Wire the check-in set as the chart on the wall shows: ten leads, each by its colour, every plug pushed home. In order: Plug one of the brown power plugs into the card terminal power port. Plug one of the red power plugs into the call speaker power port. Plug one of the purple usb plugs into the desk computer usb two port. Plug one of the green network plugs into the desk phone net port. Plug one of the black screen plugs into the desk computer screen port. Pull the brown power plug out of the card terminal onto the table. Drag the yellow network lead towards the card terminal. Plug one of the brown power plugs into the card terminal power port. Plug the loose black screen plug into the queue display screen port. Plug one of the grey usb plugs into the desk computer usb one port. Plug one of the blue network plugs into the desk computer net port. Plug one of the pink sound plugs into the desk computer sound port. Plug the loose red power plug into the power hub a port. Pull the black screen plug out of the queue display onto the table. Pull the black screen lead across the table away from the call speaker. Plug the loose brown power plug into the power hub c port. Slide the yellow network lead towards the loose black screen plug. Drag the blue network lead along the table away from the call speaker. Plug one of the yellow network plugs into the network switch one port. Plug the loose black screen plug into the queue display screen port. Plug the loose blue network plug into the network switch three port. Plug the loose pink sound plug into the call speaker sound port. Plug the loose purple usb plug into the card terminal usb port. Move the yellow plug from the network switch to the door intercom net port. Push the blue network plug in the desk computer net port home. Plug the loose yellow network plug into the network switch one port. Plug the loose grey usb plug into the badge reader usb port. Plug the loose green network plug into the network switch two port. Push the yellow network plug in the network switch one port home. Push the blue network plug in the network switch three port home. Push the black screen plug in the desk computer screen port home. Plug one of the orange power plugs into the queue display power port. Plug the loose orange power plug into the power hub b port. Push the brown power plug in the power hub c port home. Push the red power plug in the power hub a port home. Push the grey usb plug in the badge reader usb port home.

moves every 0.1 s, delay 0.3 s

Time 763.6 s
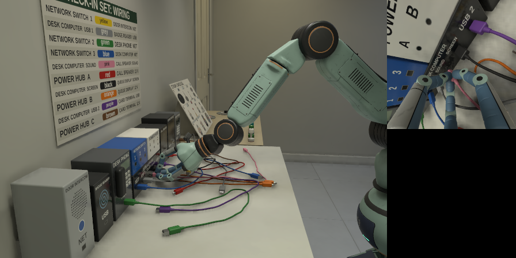C513 R472586479416552515551585491004t500494645i511504645m489504645e584490475

hold
hold
Rt500511494i481492489m518492489
R498500500t500515490i476488483m524489484
R497500501t500515490i475488483m525488483
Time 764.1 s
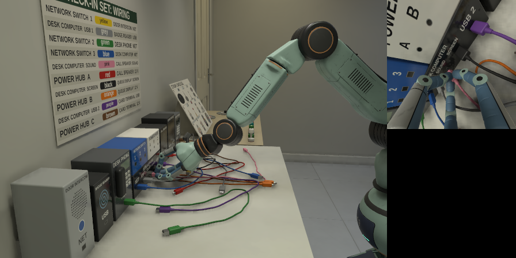C513 R471586479416552515551585491003t500495644i511504645m489504645e584490475

R496501501i475488482
R494501501
R493500501
R493500501
R491501502
R491501502
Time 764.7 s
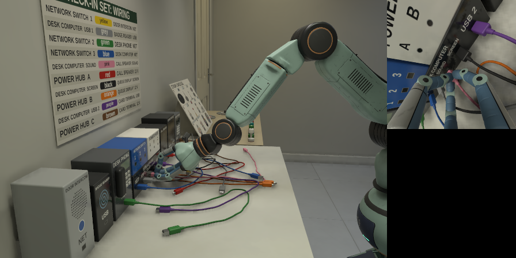C513 R470586480416553515552585490002t500497643i511504645m489504645e583490475

R491501502t500510494m526489482
R490502502
R490502501
Rt500510493i476488483m524488483
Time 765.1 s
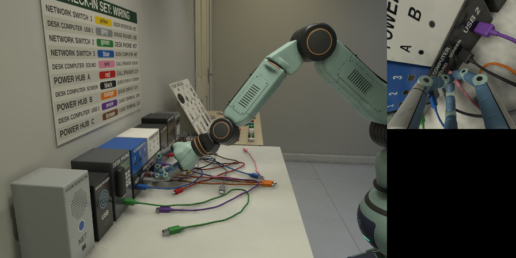C513 R469585480416553515552585491000t500499641i510504645m489504645e582491475

R495503501
R498503500
R500503500
R500503500
